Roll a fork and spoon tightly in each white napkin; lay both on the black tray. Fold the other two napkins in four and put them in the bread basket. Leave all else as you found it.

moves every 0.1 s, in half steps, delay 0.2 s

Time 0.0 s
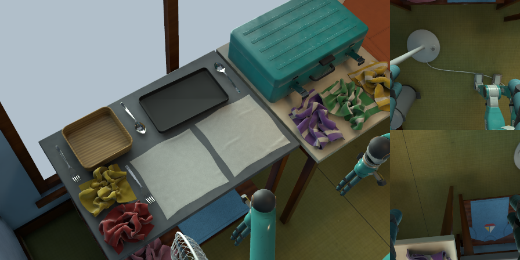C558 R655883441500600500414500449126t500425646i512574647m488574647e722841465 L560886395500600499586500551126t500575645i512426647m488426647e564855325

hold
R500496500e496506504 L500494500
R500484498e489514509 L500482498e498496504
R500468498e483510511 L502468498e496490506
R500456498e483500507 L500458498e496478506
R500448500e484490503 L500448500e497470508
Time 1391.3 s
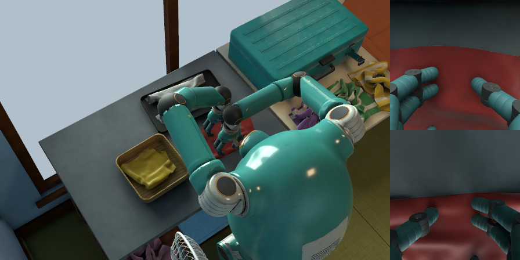C558 R544916491501600501411501454039t500471646i512528646m488528646e608859527 L534916510499600500589501546039t500529646i512472646m488472647e491814468

L498504500
Rm500502500 Lm500500499
hold
Rt500499500 Lm500499500
hold
Li500499500
Ri500501501m500501501 L500504498500500500500
L498506498500500498500t500502500
L498506500
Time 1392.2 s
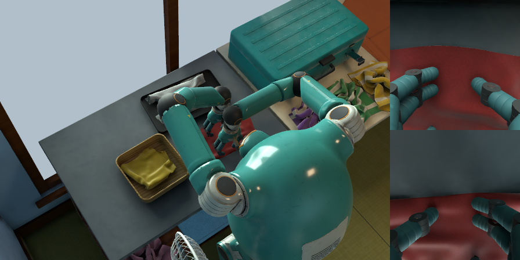C558 R544916491501600501411501454040t500471646i512528646m488528646e608859527 L534916510499600500589501546040t500529646i512472646m488472646e490814468

Rm500501501 Lm500500501
hold
hold
Rt500505500i500495500m500495500 Lt500495500i500504500m500505500
hold
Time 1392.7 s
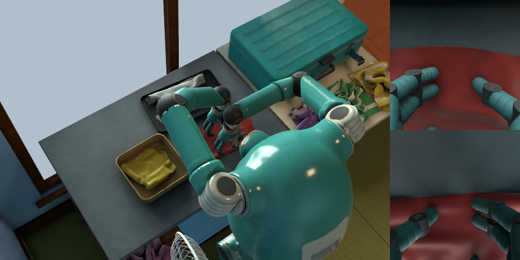C558 R544916491501600500411501454040t500471646i512528647m488528647e608859527 L533916510500600500589500546041t500530646i512472646m488472646e490814468

R502508500t500505500i500495500m500495500 L500506500500500502500t500495500
Rt500505500i500495500m500495500 Lt500495500i500504500m500505500
R502506500t500505500i500495500m500495500 Lt500495500i500504500m500505500
Rt500505500i500495500m500495500 L498506498t500495500i500504500
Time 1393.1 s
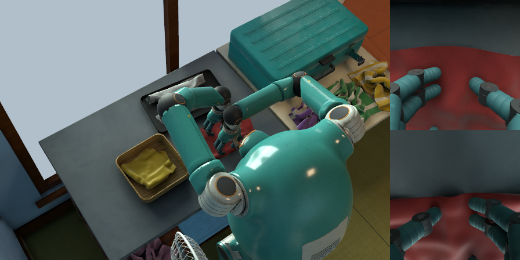C558 R544916491501600501411501454032t500475646i512524646m488524647e608859527 L534916510499600500589501546033t500526645i512476646m488476646e490814468

Rt500505500i500495500m500495500 Lt500495500i500504500m500504500
Rt500505500i500496500m500495500 Lt500495500i500504500m500504500
Rt500505500i500496500m500495500 Lt500495500i500504500m500504500
R500508500t500505500i500496500m500496500 Lt500496500i500504500m500504500
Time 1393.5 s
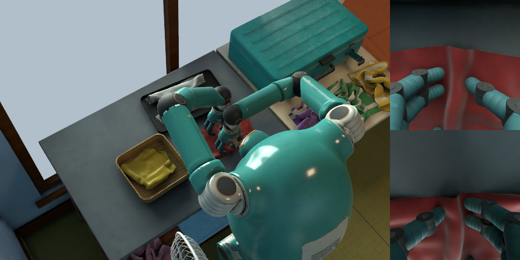C558 R544916491501600501411501454021t500480645i512519646m488519646e608859527 L534916510499600500589501546023t500520645i512480646m488480646e491814468

Rt500505500i500496500m500496500 Lt500496500i500504500m500504500
R500506500t500504500i500496500m500496500 Lt500496500i500504500m500504500
Rt500504500i500496500m500496500 Lt500496500i500504500m500504500
Rt500504500i500496500m500496500 L500508498t500496500i500504500m500504500
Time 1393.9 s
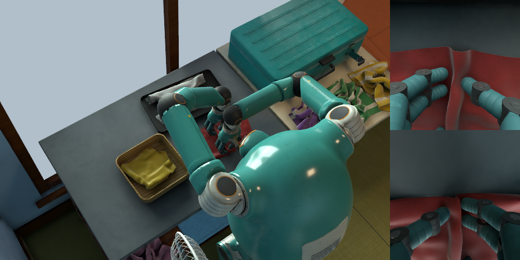C558 R544916491501600501411501454012t500486645i512514646m488514646e608859527 L534916510499600500589501546015t500516645i512484646m488484646e491814468

Rt500504500i500496500m500496500 Lt500496500i500504500m500504500
Rt500499500i500496500m500496500 L498506498t500496500i500504500m500504500
Rt500499500i500495500m500495500 Lt500496500i500504500m500504500
Ri500495500m500495500 Lt500496500i500504500m500504500
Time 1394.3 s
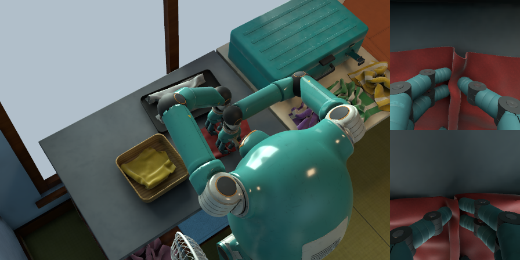C558 R544916491501600501411501454007t500488646i512512647m488511647e608859527 L534917510499600500589501546006t500511645i512488646m488488646e491814468

Ri500495500m500495500 Lt500496500i500504500m500504500
R502506500i500494500m500494500 Lt500501500i500504500m500504500
Ri500499500m500494500 Lt500501500i500505500m500505500
Rm500493499 Li500505500m500505500
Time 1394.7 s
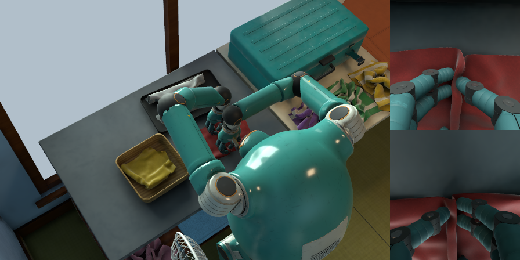C558 R544916491501600501411501454006t500485646i512509647m488508647e608859527 L534916510499600500589501546002t500509646i512491647m488490647e490814468

Rt500507498i500494498m500495498 L500508500i500506500m500505500
Rt500517493i500487494m500488494 Li500506500m500506500
Rt500525487i500480490m500482490 Lt500494498i500504498m500504498
Rt500526486i500480490m500481489 Lt500484492i500512494m500512494
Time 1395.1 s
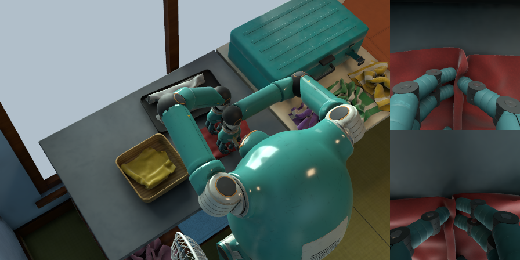C558 R544916490501600501411501454003t500485646i512507647m488504647e608859527 L533916510499600500589501546001t500512646i512494647m488493647e490814468

Rt500525486 Lt500474486i500519490m500519490
Lt500472484i500521489m500521489
hold
hold
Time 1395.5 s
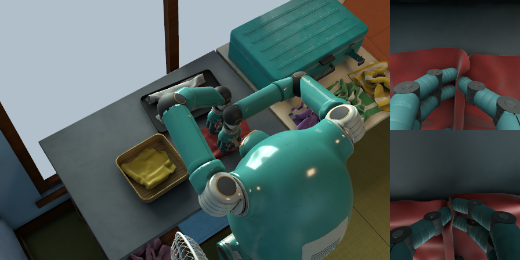C558 R544916491501600501411501454000t500488645i512504646m488503646e608859527 L534916510499600500589501546000t500511646i512495647m488495646e491814468

hold
hold
hold
hold
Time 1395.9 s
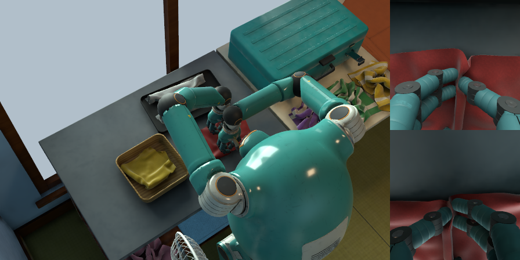C558 R544916491501600501411501454000t500488645i512504646m488503646e608859527 L534916510499600500589500545000t500512646i512496646m488496646e491814468

hold
hold
hold
hold
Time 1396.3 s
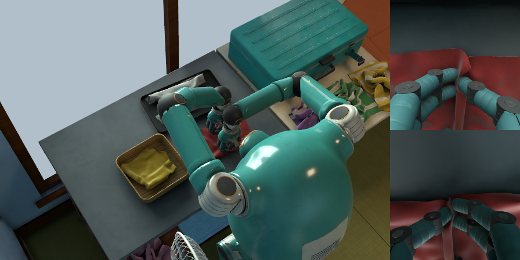C558 R544916491501600501411501454000t500488645i512504646m488503646e608859527 L534916510499600500589501546000t500511645i512496647m488495646e490814468

hold
hold
hold
hold
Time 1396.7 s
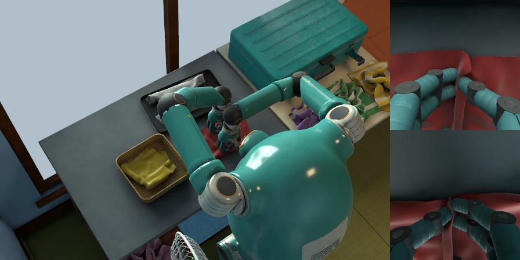C558 R544916491501600501411501454000t500488645i512504646m488503646e608859527 L534916511500600501589500545000t500511645i512496646m488495646e490814468

R500500500 L498502500500500500500
hold
hold
R500502500
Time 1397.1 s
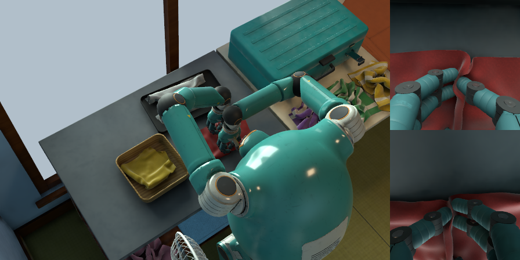C558 R544916491501600501411501454000t500488645i512504646m488503646e608859527 L534916511500600501589500546000t500510645i512496647m488495646e490814468

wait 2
L500500500
R500500498
R500498498
L500498500t500474485
R500500500
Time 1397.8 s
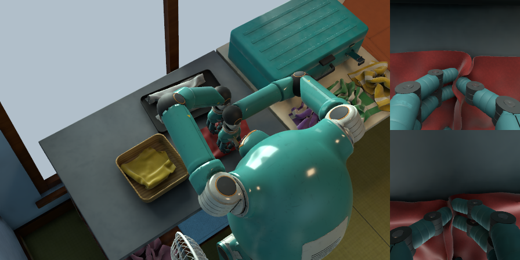C558 R544916491501600501411501454000t500488645i512504646m488503646e608859527 L534916511500600501589500546000t500510645i512496647m488495646e490814468

hold
L500502502
hold
hold
R500500500 L500500500
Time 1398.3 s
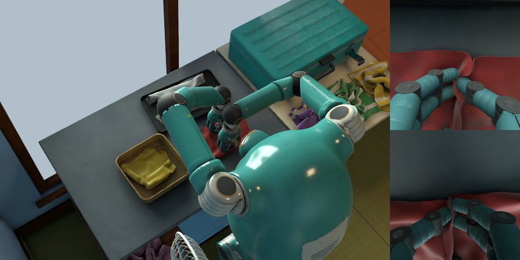C558 R544916491501600501411501454000t500488645i512504646m488503646e608858527 L534916511500600501589500546000t500509645i512496647m488495646e490813468

R500492500500502500500 L500492500
R500482500 L500480498500502500500
R500472498502504502500 L500470498500504500500
R500466498502504502500 L500466498498504498500
R500464500500504502500 L502464498
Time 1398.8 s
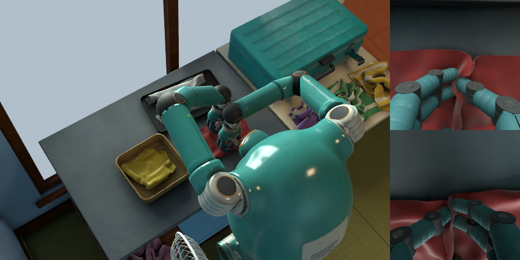C558 R544914491501600501411501455000t500488645i512504646m488503646e607858527 L534914511500600501589500545000t500509645i512496647m488495646e490812467

R500464500500502502500 L500462498
R498462500502500502500 L498462500
R498462500502498500500 L498462500500498500500
R498462500502496500500e487464511 L496462498
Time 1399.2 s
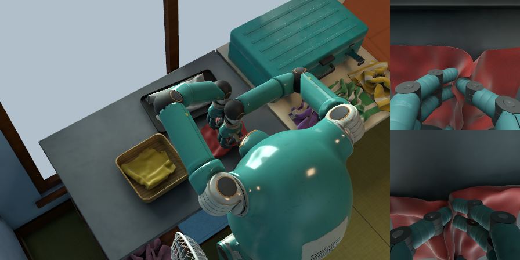C558 R544906491499600502410500457000t500488645i512504646m488503646e607855529 L534906510500600500590500544000t500509645i512496647m488496646e488807466

R498462500502496500500e487450517 L496462498500496500500
R498462500502498500500e489458513 L496462500
R498464498502498500500e489470507 L496464498498496500500
R498464498502496500500e489462509 L492466495498496500500
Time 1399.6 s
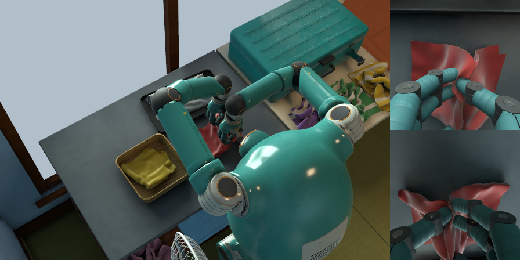C558 R543897491498600503411500455000t500488645i512504646m488503646e604847531 L533898510500600501589500545000t500509645i512496647m488496646e486802464

R498466500502494500500e491452511 L492464499500494500500
R496466500502492502500e491458509 L490466497500492500500
R494466500502488502500 L490466497500490500500
R494468498502486500500 L486466495500488500500
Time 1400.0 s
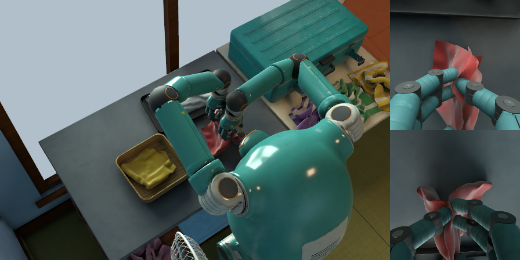C558 R543890491498600505412500452000t500488645i512504646m488503646e602839533 L532890510500600500588500548000t500509645i512496647m488496646e485797462

R492466497502486500500 L484466495500486500500
R490468497502488502500 L481468492500486500500
R488468499502488502500 L481470490500488500500
R488468499502488502500 L479468490498488500500
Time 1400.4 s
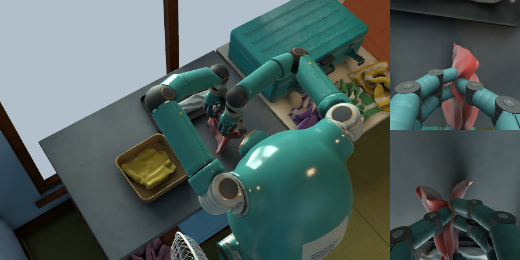C558 R541882490496600506417500444000t500488645i512504646m488503646e600833534 L529882509500600500583500556000t500509645i512496647m488496646e482792459

R486470497502488502500 L477470492498488500500
R488476497502490500500e488476497 L479476492500490500500
R492484499502492500500e492474499 L487484493500492500500
R496492500e498482500 L492492497
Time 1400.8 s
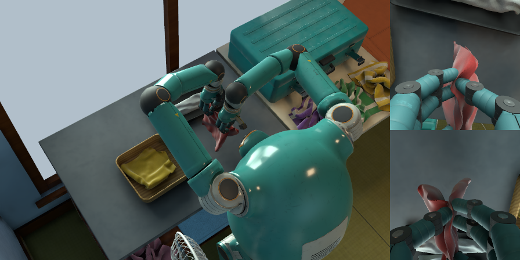C558 R539875490493600507422499437000t500488645i512504646m488503646e598828534 L524876507500600500578500563000t500509645i512496647m488496646e479788454

hold
hold
hold
L500500500
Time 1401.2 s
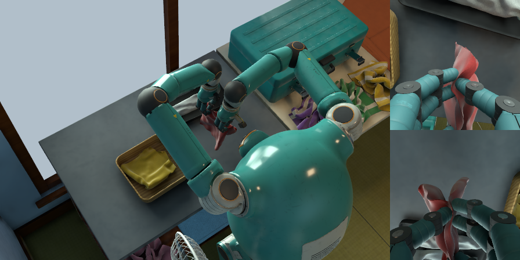C558 R538873490493599508425500434000t500488645i512504646m488503646e597825533 L522873506500600500575500566000t500509645i512496646m488496646e478786452

hold
hold
hold
hold
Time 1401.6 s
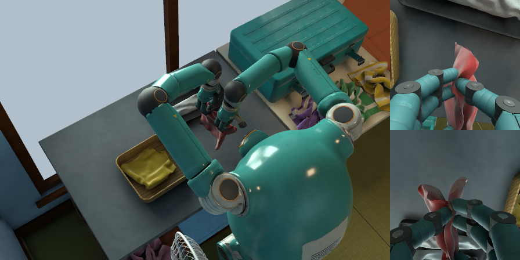C558 R538873490493599508425500434000t500488645i512504646m488503646e597825534 L522873506500600500575500566000t500509645i512496646m488496646e478786452

hold
hold
hold
hold
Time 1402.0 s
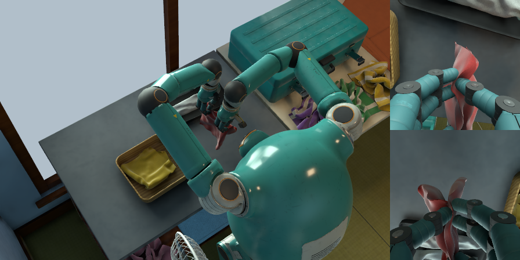C558 R538873490493599508425500434000t500488645i512504646m488503646e597825534 L522873506500600500575500566000t500509645i512496646m488496646e478786452

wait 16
R494496500500494500500 L490496495500494500500
R486490499500488500500 L481490490500488500500
R480486496502484502500 L469486488500482500500
R476484496502480502500 L463484485500480500500e482482473
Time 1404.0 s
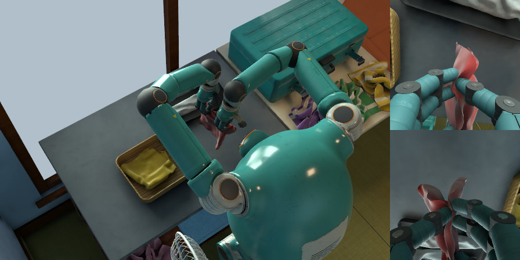C558 R537873490493599508427500432000t500488645i512504646m488503646e596825533 L521873505500600500573500568000t500509645i512496646m488496646e478786452

R474484496500478502500 L461484483500478500500e480480468
R474484496500478500500 L463482483500478500500
R474484498502478500500 L463484483500478500500
R474484498502478502500 L463484485500478500500
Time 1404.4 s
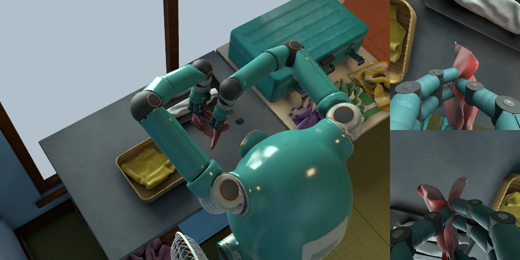C558 R532869489491599507437499422000t500488645i512504646m488503646e593823532 L513869502500600500562500578000t500509645i512496646m488496646e474783446

R472486498500478502500 L463486485500478500500
R472488498500478502500 L463488483500478500500
R472490500502478502500 L463490483500478500500
R470492500502478502500 L463492483500478500500
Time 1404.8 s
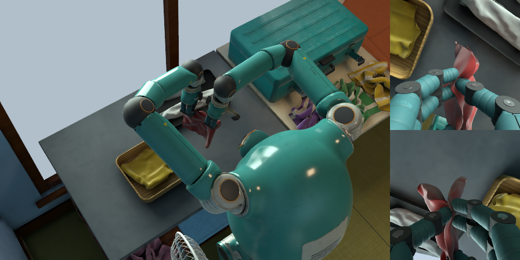C558 R526866489489599506451500413000t500488645i512504646m488503646e590820531 L505866499500600500549500587000t500509645i512496646m488496646e469781440

R470494500502478502500 L463494483500478500500
R470496500502478502500 L463496485500478500500
R470498498502478502500 L463498485502478500500
R468498498504478502500 L463498483504478500500e488492469
